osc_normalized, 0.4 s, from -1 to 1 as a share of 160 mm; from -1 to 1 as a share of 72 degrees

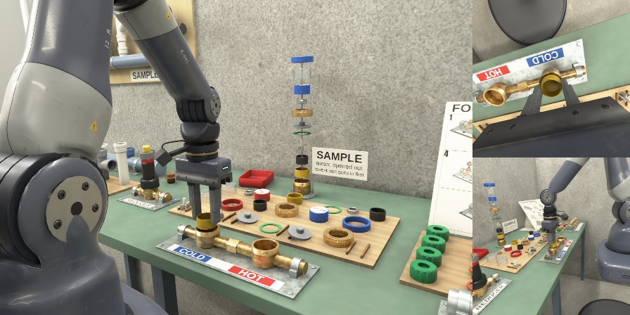R 397 64 70, 0 0 -100, 1 100 0, 40. Base. Camera -89 -372 340, 79 57 -23, 58 -81 -4

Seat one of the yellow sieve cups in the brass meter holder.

[0.002, 0.002, -0.052, 0.000, 0.000, 0.000, 0.41, 0.000, 0.000, 0.000]
